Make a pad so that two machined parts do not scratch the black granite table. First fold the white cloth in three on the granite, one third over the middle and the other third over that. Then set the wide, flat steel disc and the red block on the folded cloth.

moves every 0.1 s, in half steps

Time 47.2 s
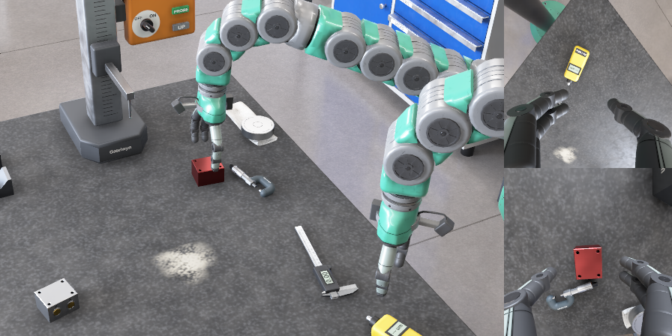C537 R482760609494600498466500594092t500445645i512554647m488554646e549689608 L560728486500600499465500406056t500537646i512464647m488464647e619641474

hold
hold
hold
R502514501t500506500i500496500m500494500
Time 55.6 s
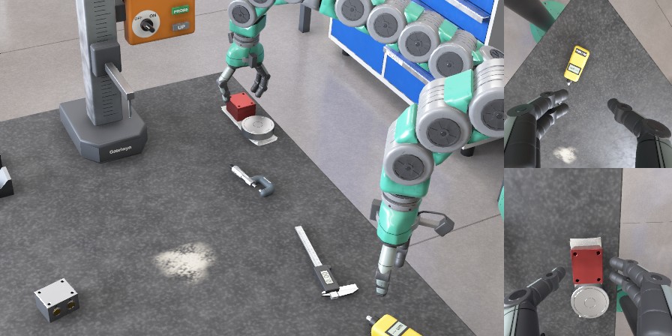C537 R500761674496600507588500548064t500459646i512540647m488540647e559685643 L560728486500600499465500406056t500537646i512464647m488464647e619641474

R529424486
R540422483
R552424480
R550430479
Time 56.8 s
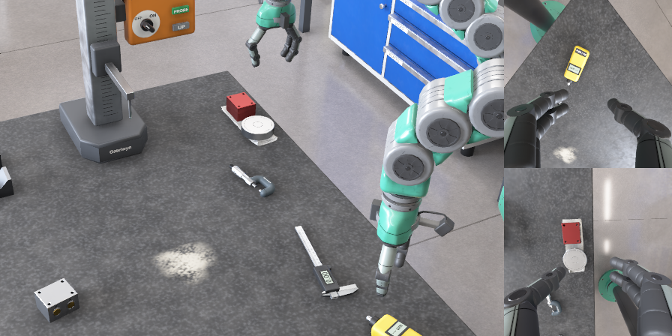C537 R516733667496600506588500548064t500459646i512540647m488540647e577661639 L560728486500600500465500406056t500537646i512464647m488464647e619641474

hold
hold
hold
hold
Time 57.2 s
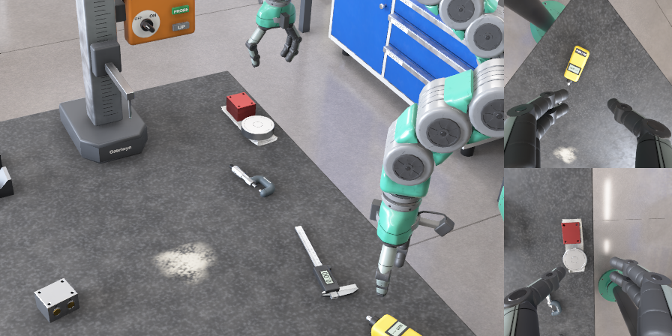C537 R516733667497600506588500548064t500459646i512540647m488540647e577661639 L560728486500600500465500406056t500537646i512464647m488464647e619641474

hold
hold
hold
hold
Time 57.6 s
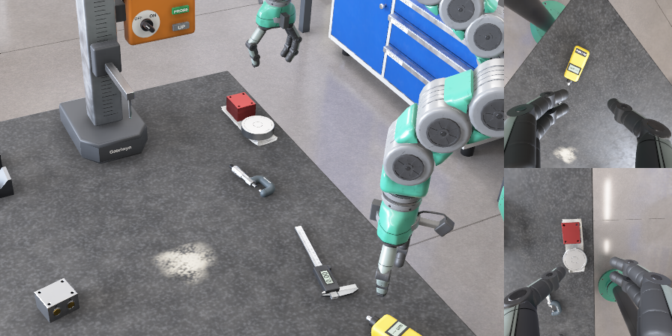C537 R516733667497600506588500548064t500459646i512540647m488540647e577661639 L560728486500600500465500406056t500537646i512464647m488464647e619641474

done
